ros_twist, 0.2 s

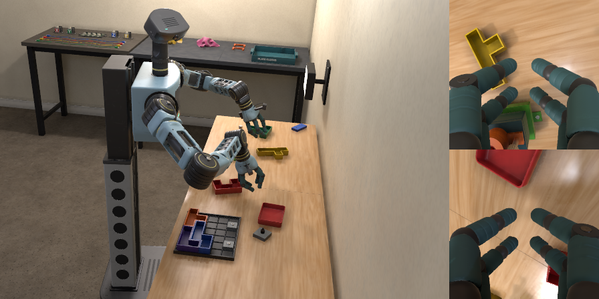R 432 -151 88, 39 6 -92, -90 -18 -40, 14, tips 19 -15 131, 19 15 130, -19 14 131, -19 -15 131. L 479 197 156, 50 -5 -87, -33 -93 -14, 14, tips 19 15 131, 19 -15 131, -19 -15 131, -19 15 131. Base. Camera 237 -1743 1034, 4 89 -45, 100 -2 5

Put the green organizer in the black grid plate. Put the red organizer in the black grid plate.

right_twist: {linear: {x: -0.174, y: 0.185, z: 0.007}, angular: {x: 0.05, y: 0.55, z: 0.02}}
right_gripper: {position: 0.014}
right_thumb: {thumb_x: 0.000, thumb_y: 0.000, thumb_z: 0.000}
right_index: {index_x: 0.000, index_y: 0.000, index_z: 0.000}
right_middle: {middle_x: 0.000, middle_y: 0.000, middle_z: 0.000}
right_ring: {ring_x: 0.000, ring_y: 0.000, ring_z: 0.000}
left_twist: {linear: {x: 0.047, y: 0.260, z: 0.012}, angular: {x: 0.29, y: 0.04, z: 0.10}}
left_gripper: {position: 0.014}
left_thumb: {thumb_x: 0.000, thumb_y: 0.000, thumb_z: 0.000}
left_index: {index_x: 0.000, index_y: 0.000, index_z: 0.000}
left_middle: {middle_x: 0.000, middle_y: 0.000, middle_z: 0.000}
left_ring: {ring_x: 0.000, ring_y: 0.000, ring_z: 0.000}
cmd_vel: {linear: {x: 0.000, y: 0.000}, angular: {z: 0.00}}
